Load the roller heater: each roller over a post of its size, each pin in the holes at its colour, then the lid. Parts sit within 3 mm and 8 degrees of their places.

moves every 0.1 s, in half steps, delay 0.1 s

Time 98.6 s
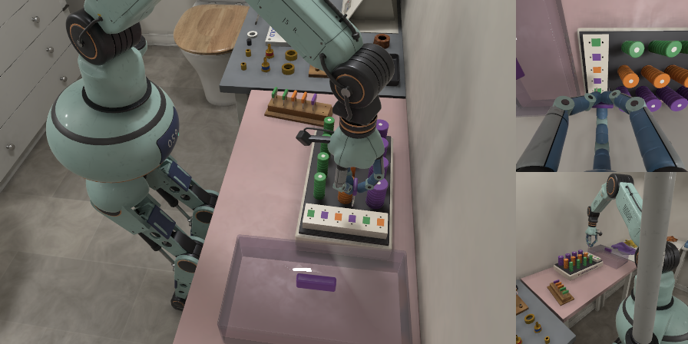C547 R532663385504600500567497574004t500492645i506502645m487507647e466561432

R501522494
R500508500t500506497i490498495m513492493
Rt500504498i492500496m511493494
hold
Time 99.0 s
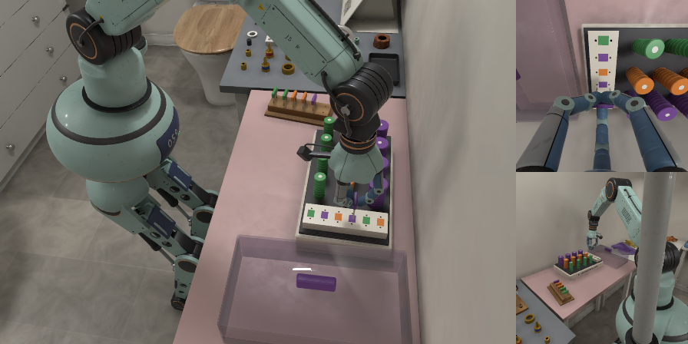C547 R532668383504600499567498574004t500492645i506502646m487508647e468565430

Rm512492493
hold
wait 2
R498504502494502499500
R497508506490502498500
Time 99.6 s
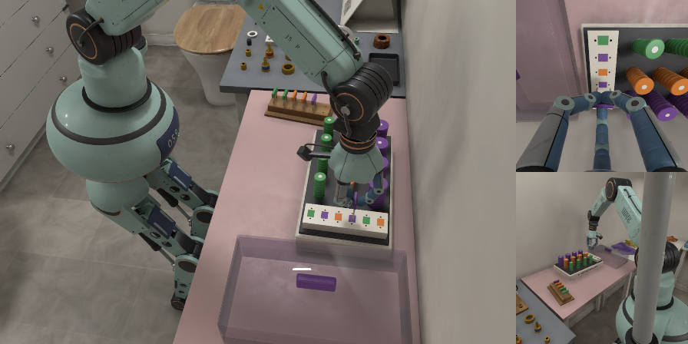C547 R532668383504600498567499574004t500491645i506503646m487508647e468565430

R499508506492502499500
R500508502
R500510498
R500512498
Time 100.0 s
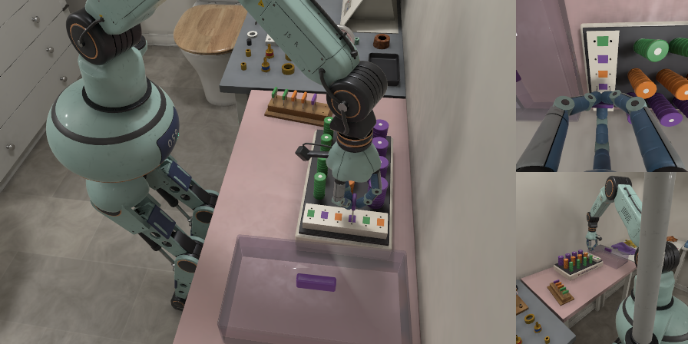C547 R532670384505600493568502573004t500491645i506503646m487508647e468563432

R500516500
R500520502
R500522502
R500520500
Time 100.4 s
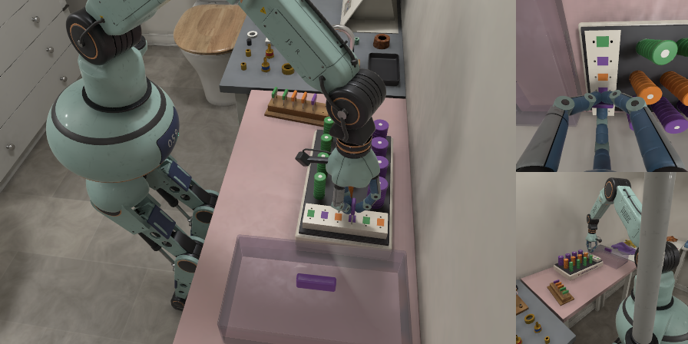C547 R532674384505600493568502573004t500491645i506503646m487508647e469565431

hold
R500502500i491501497m513493493
hold
hold
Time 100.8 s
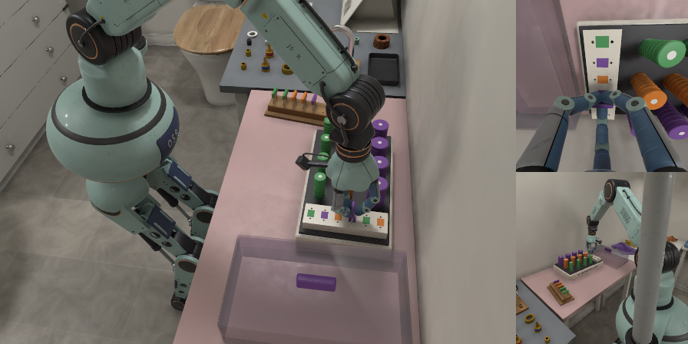C547 R532676384505600493568502573004t500491645i506503646m487508647e470566430

Rt500502499i496500498m506496497
R500498500t500499500i500500499m500499500
Rt500498500i502501500m498501500
Rt500496500i504502500m497502500
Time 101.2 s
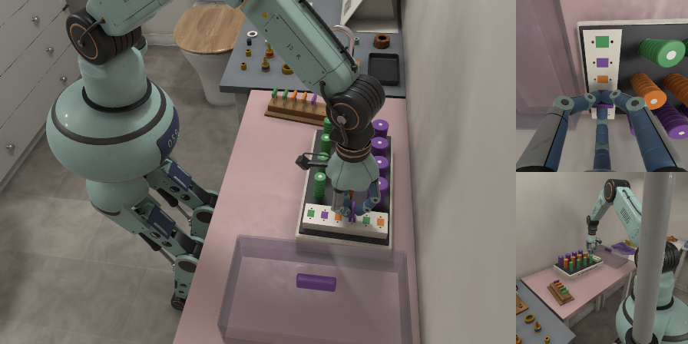C547 R532676384505600493568502573007t500490645i507503646m486508647e470566430

Rt500490500i511507500m493504499
Rt500490501i510507500
Ri507505501m498501500
R500490500m501499500
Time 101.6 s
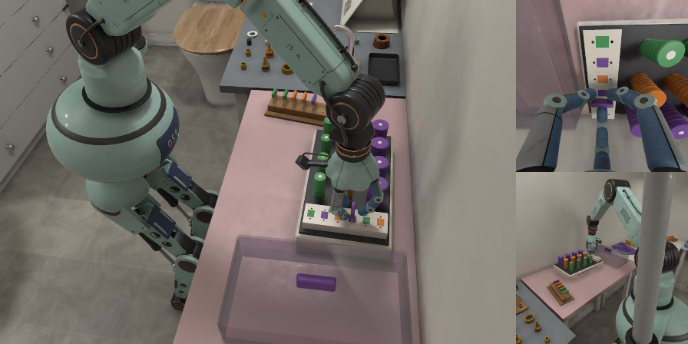C547 R532676384505600493568502573025t500481646i516509646m480512646e470566430

R499460504
R499436516
R496434546i500501500
R495448578
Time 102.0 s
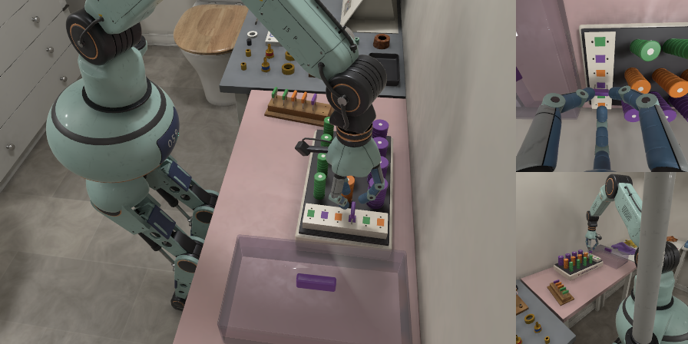C547 R532666386505600493568502573026t500479646i518510647m481511647e467562433

R494476598502502502500
R494502607504504503500
R494510610504504503500
R494510609504506501500
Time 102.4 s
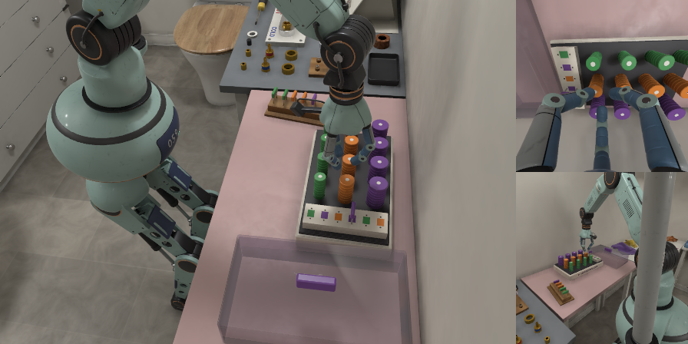C547 R530662408504600494569501572026t500479646i518511647m481511647e464552444

R492510608504506501500
R492512610504504503500
R494510609504504503500
R494510610504504503500
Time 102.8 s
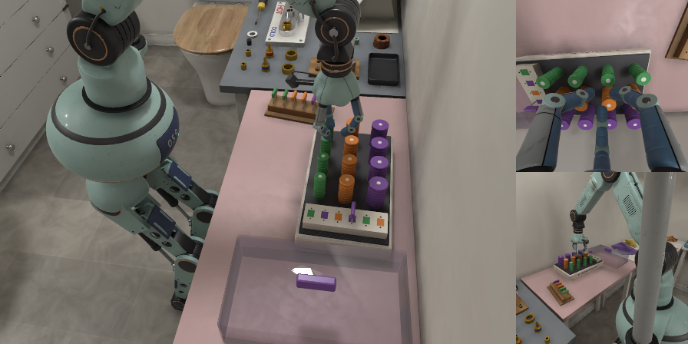C547 R528665433503600496572501569026t500479646i518511647m482511647e462548454

R492510608504504501500
R492514610504504501500
R494520607504504503500
R495526605504504503500
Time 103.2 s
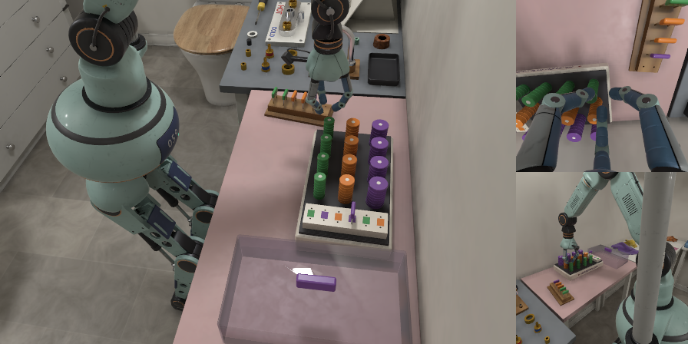C547 R527667454502600497574500567026t500479646i518511647m481511647e462546463

R495534605504504501500
R494536596504504501500
R495530576504504501500
R495522556
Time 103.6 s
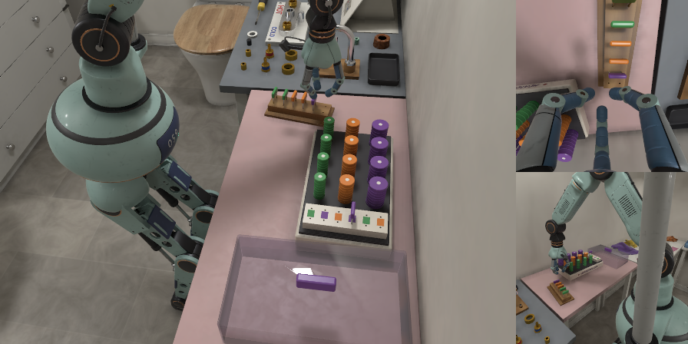C547 R525675479501600499576500565026t500479646i518511647m482511647e465548472

R497510528502502500500
hold
hold
hold
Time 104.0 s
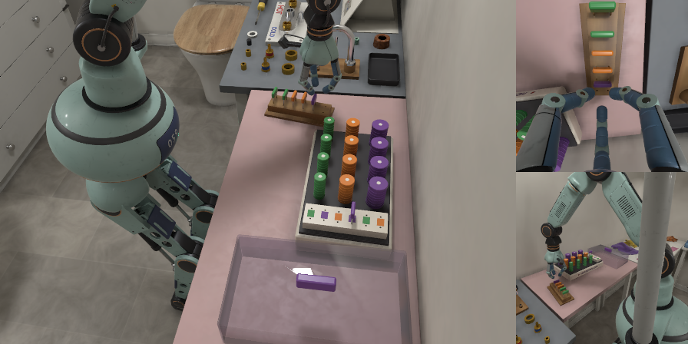C547 R525677484500600500577500564026t500479646i518511647m482511647e467550475

hold
hold
hold
R487522506500498500500t500504500i496497500m504498500
R476544510
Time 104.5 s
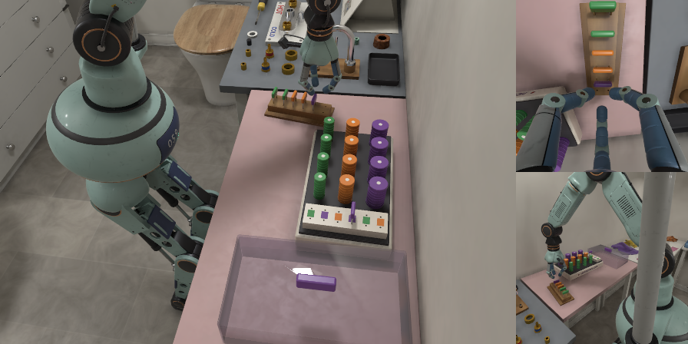C547 R525677484500600500577500564026t500479646i518511647m482511647e467550475

R482544509500498500500t500504500i496497500m504498500
R495532503t500504500i495497500m504497500
R500520500t500504500i495497500m504497500
R500510500t500504500i495497500m500500499
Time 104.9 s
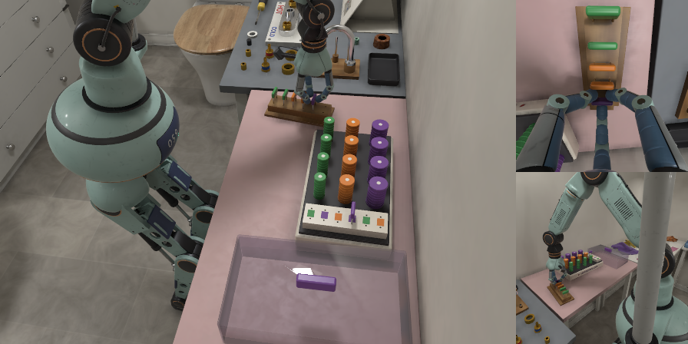C547 R522686486500600500576500565015t500485646i512507647m486508647e470553476

Rt500504500i495497499m499501499
Rt500505500i497498499
Rt500505500i500500499
Rt500505500i501501500
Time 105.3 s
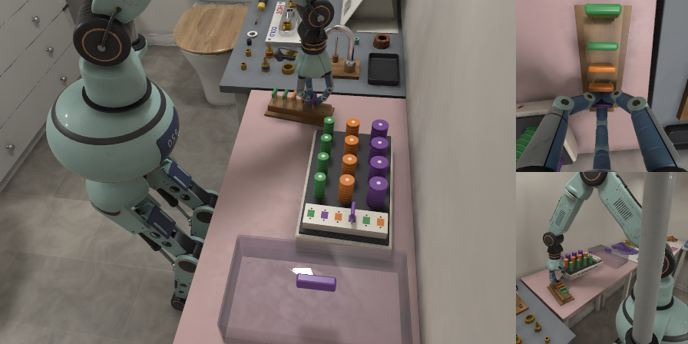C547 R522686486500600500576500565009t500490647i508504646m484509646e471554476

R500498500t500505500
R500480500t500502498i496498498m504498498
R500458500t500505496i491495495m509494495
R499430494t500508494i487492492m514491492
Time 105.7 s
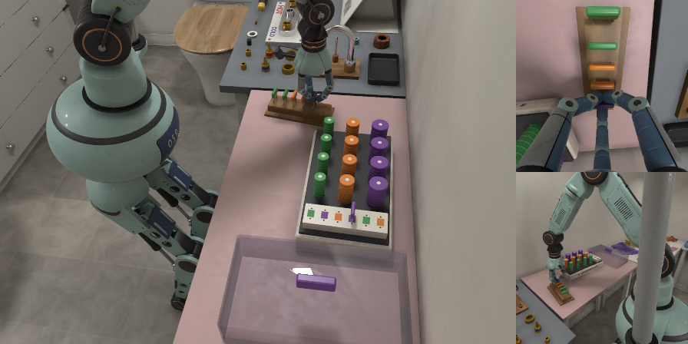C547 R522683486500600500576500565007t500493646i508505646m485509646e470553476

R499412482t500509495m513492493
R499410457m512493494
R497424433500498500500
R497446410500496500500
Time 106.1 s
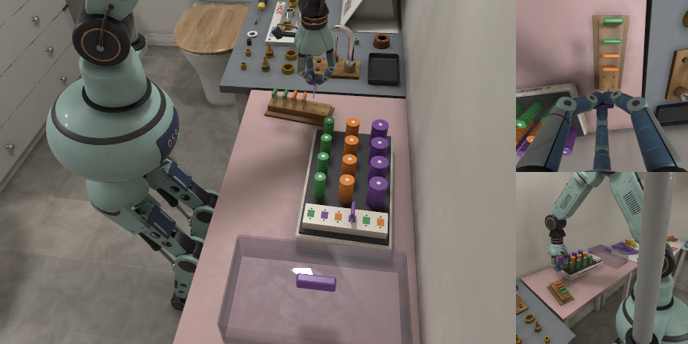C547 R521665479501600500576499565004t500494645i506503645m486508645e459544473

R497468398
R498478390498496500500
R496484390498494500500
R496490390
